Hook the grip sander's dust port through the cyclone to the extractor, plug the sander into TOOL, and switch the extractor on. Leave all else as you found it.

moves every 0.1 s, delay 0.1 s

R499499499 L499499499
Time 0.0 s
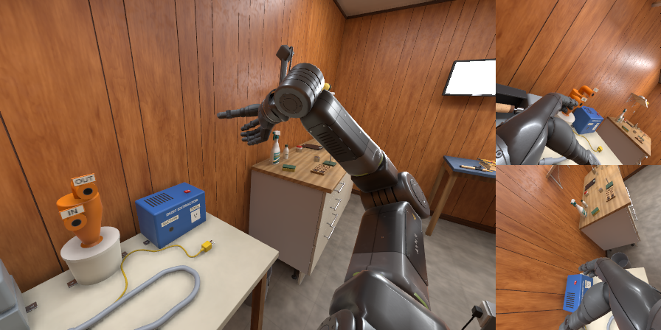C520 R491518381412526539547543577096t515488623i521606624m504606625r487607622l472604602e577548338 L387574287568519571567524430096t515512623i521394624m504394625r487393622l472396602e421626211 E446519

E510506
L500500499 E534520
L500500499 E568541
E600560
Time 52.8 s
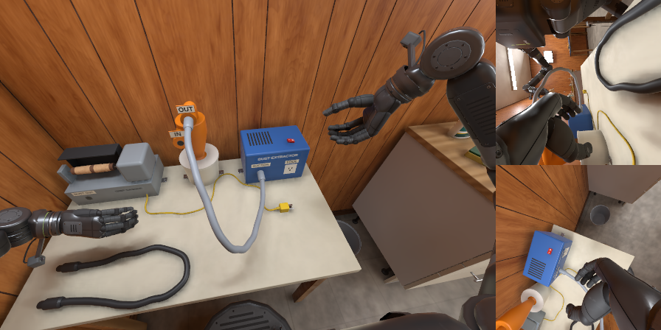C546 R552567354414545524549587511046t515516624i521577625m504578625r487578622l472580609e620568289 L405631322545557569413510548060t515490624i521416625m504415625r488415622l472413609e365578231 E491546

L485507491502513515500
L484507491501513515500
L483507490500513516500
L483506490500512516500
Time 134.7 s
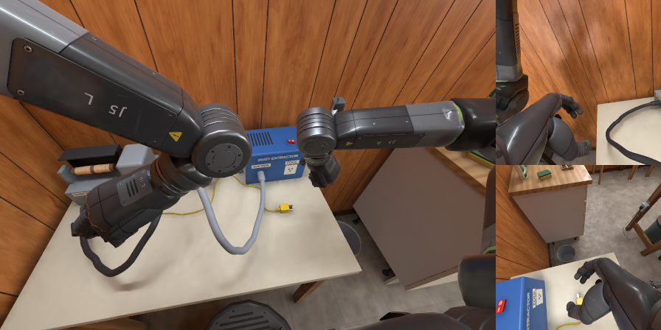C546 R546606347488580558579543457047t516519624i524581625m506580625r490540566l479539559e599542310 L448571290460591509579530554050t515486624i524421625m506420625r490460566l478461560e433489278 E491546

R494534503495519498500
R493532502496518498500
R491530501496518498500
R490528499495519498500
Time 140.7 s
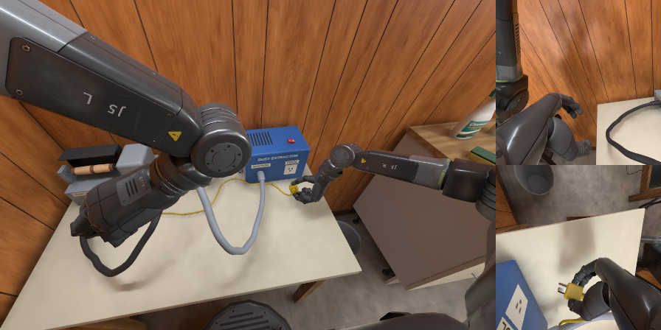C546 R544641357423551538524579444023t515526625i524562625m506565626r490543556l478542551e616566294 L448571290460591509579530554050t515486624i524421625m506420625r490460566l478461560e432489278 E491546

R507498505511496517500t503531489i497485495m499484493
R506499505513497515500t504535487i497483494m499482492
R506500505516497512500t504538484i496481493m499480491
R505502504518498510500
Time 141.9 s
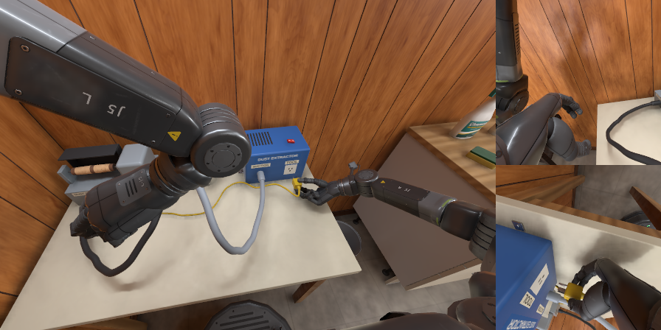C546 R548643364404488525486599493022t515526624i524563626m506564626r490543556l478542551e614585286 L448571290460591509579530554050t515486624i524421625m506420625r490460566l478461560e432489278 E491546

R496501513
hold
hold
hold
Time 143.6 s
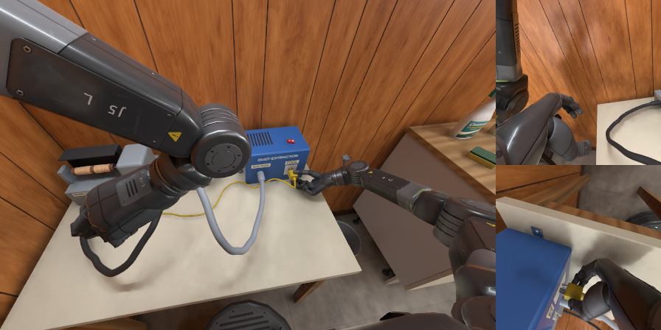C546 R546644374404490528488599493022t515526624i524562626m506564626r490543556l478542551e608587293 L448571290460591509579530554050t515486624i524421625m506420625r490460566l478461560e432489278 E491546

R498498503t507551472i495473488m498473485
R498498506t507552470i495472487m497472484
R498496509
R497495510
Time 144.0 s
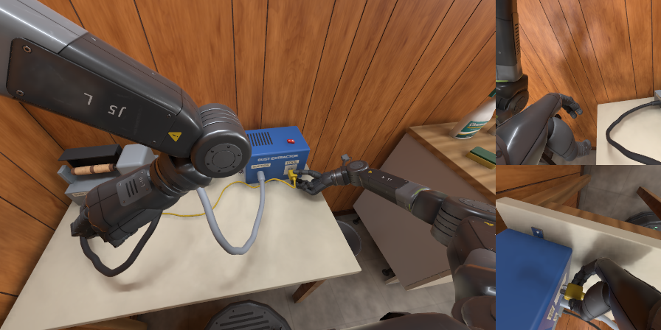C546 R546644375404490528488599493021t513527624i525562626m507564626r490543556l478542551e607587294 L448571290460591509579530554050t515486624i524421625m506420625r490460566l478461560e432489278 E491546

R496495510
R496495510t511551469
R496494512
R496494513
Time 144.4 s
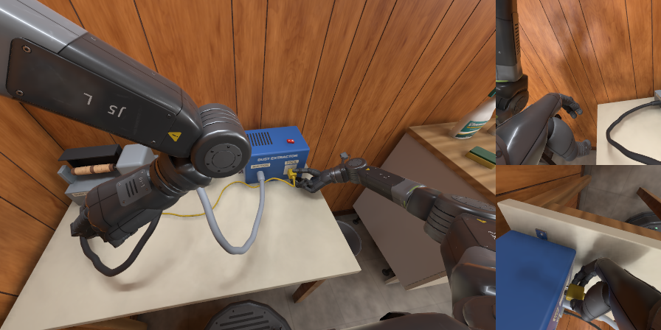C546 R546644378404491527488599492021t511528624i524562626m505565626r490543556l478542551e604588296 L448571290460591509579530554050t515486624i524421625m506420625r490460566l478461560e432489279 E491546

R496494512t512551471
hold
R496494511
hold
R496494510
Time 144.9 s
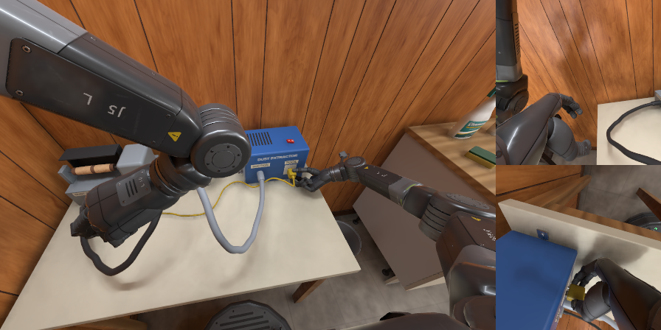C546 R546644379404491527488599492021t509528624i524562626m505565626r490543556l478542551e603588298 L448571290460591509579530554050t515486624i524421625m506420625r490460566l478461560e432489279 E491546

R496495507
R497496503
R497497499
R498498497
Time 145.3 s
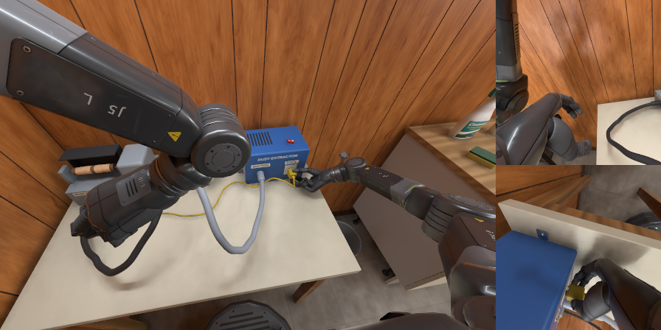C546 R546644377404491528488599493021t511527624i525562626m505565626r490543556l478542551e605588295 L448571290460591509579530554050t515486624i524421625m506420625r490460566l478461560e432489278 E491546

R498498497
hold
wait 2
R498498499
R498496501t510551470m499472485
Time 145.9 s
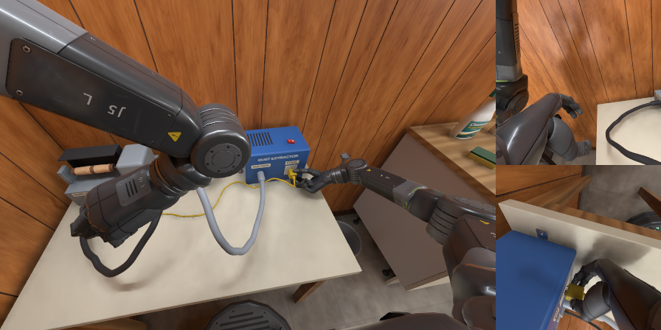C546 R546644376405490528488599493021t512527624i525562626m505565626r490543556l478542551e606588294 L448571290460591509579530554050t515486624i524421625m506420625r490460566l478461560e432489278 E491546

R498495504
R498493507
R498491509
R498489511
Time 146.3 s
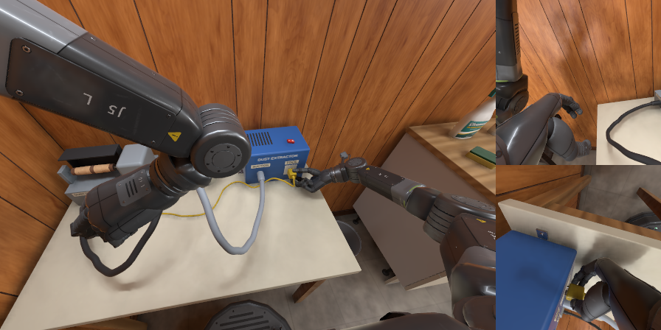C546 R546644378404491527488599492021t510528624i525562626m507565626r490543556l478542551e605588296 L448571290460591509579530554050t515486624i524421625m506420625r490460566l478461560e432489278 E491546

R498488513
R498488513
hold
hold
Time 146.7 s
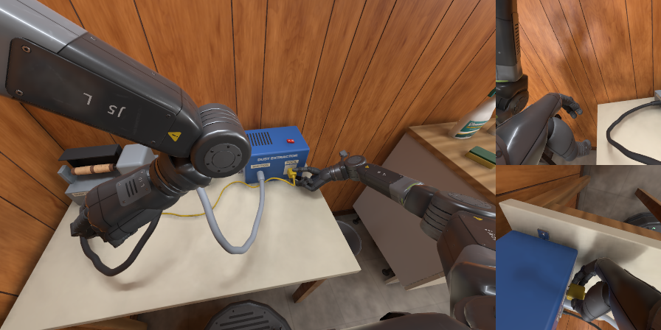C546 R546643378404492526489599491021t510529623i524563626m507566626r490543556l478542551e604587297 L448571290460591509579530554050t515486624i524421625m506420625r490460566l478461560e432489279 E491546

hold
R498489513
R497488515
hold
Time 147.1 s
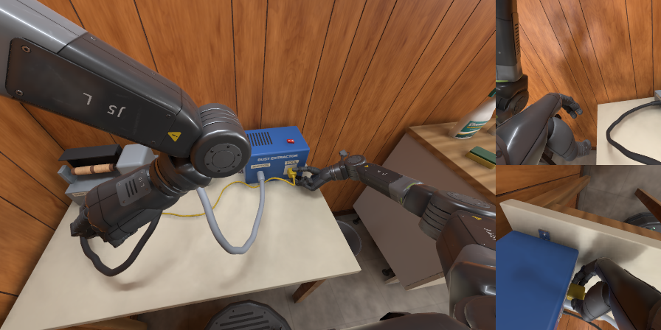C546 R546643379404492526489599491021t510529623i524563626m506566626r490543556l478542551e603587298 L448571290460591509579530554050t515486624i524421625m506420625r490460566l478461560e432489279 E491546

hold
hold
R498492508
R498495504
R498498500
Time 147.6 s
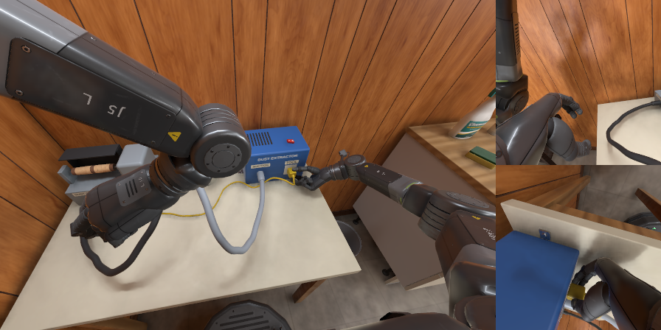C546 R546644379404491527489599491021t510528623i524563626m507565626r490543556l478542551e604588297 L448571290460591509579530554050t515486624i524421625m506420625r490460566l478461560e432489278 E491546

R498500497
R498500497
R498500498
hold
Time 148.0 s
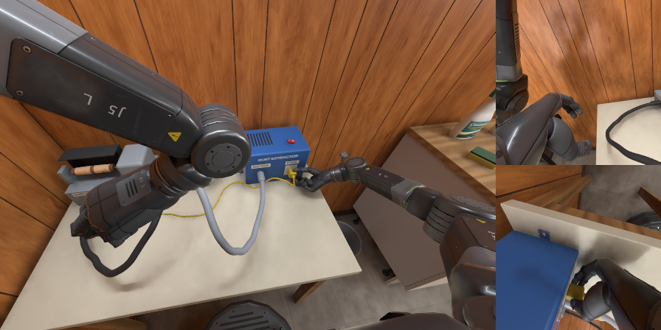C546 R546644378405490528488599493021t511528624i525563626m507565626r490543556l478542551e605588295 L448571290460591509579530554050t515486624i524421625m506420625r490460566l478461560e432489278 E491546

hold
Rt505529490i497485495m498485494
Rt499500500i499500500m500499500
Rt500499500i500501500m500501500
Rt500499499i500502500m501502500
Rt500500499i500502500m500502500
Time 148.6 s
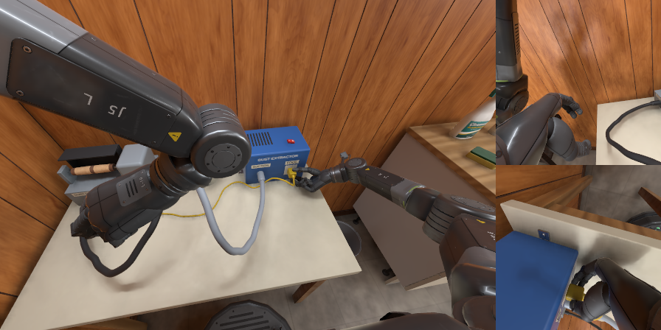C546 R546644378405490528488599493026t511524624i525564626m507566626r490543556l478542551e605588295 L448571290460591509579530554050t515486624i524421625m506420625r490460566l478461560e432489278 E491546

Rt500499500i500503500m500503500
Rt501494500i500508499m500507499r500498503l500499503
Rt503490500i499511499m499510499r500497504
Rt503493500m499507499r500499505l501498506
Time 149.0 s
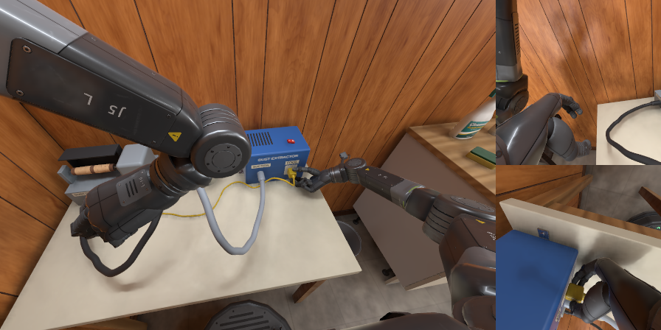C546 R546644377405490528487599493034t512521624i525569625m507571626r490542557l478541552e605588295 L448571290460591509579530554050t515486624i524421625m506420625r490460566l478461560e432489278 E491546

Rt502497500i499505500r500499503l500499504
Rt501501500l500500503
Rr500500502l500500502
Rr500500502
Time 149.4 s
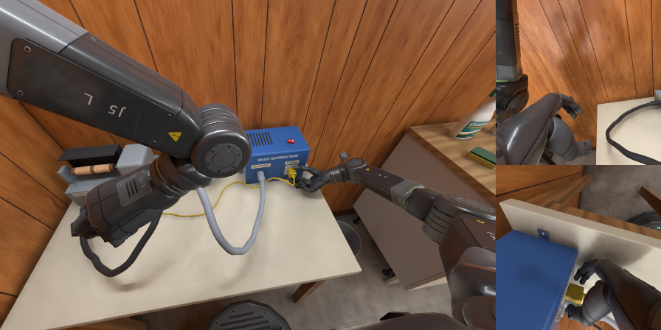C546 R546644378405490528487599493045t515517624i524577625m506576625r490540563l478540558e605588295 L448571290460591509579530554050t515486624i524421625m506420625r490460566l478461560e432489278 E491546

Rr500500502
Rr500500502l501500501
Rr500500502
Rr500500502
R504498497l500499501
R511497492r500500501
R517495490499502501500
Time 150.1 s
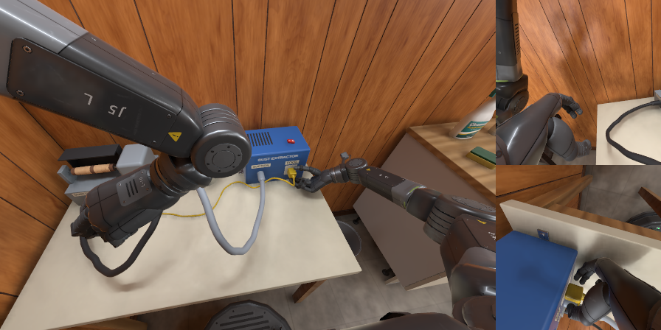C546 R548644376405490528487599493045t515517624i524577625m506576625r490540566l479539559e607588294 L448571290460591509579530554050t515486624i524421625m506420625r490460566l478461560e433489278 E491546

R519493491495505502500
R517492493491508504500
R512493496489510506500
R508493498487511507500
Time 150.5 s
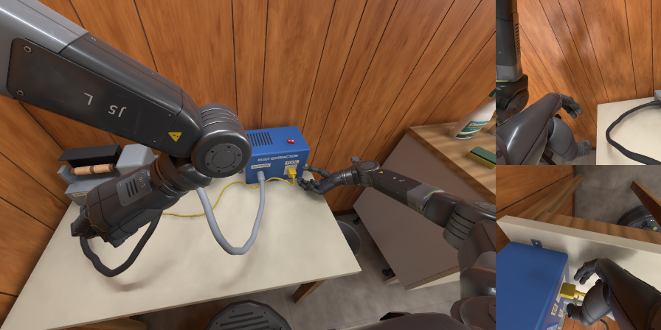C546 R555641374409488539481597484045t515517624i524577625m506576625r490540566l479539560e612585289 L448571290460591509579530554050t515486624i524421625m506420625r490460566l478461560e432489278 E491546

R506493499486512508500
R506493499486512508500
R506493498487511508500
R506492498487511508500
